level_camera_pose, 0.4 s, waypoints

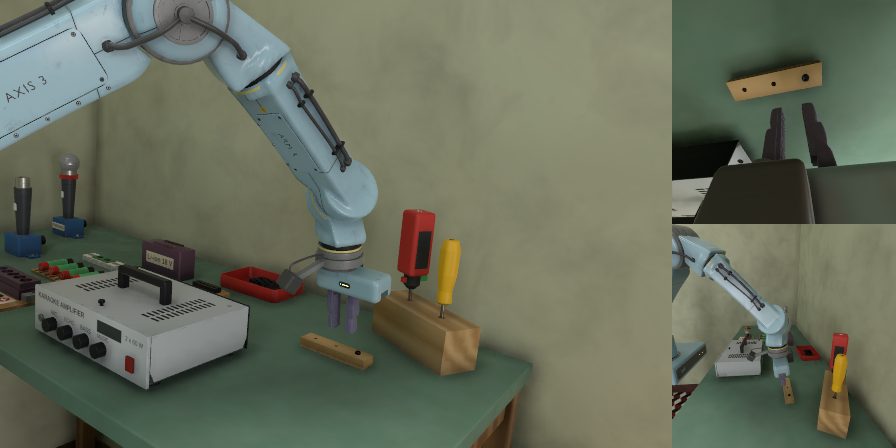R 30 284 780, 7 99 11, 82 0 -57, 19. Base. Camera 352, 2 18 98, 100 -10 0
R508571445507599511582500443019 B500500500

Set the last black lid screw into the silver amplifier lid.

R515578446507599511583500444019
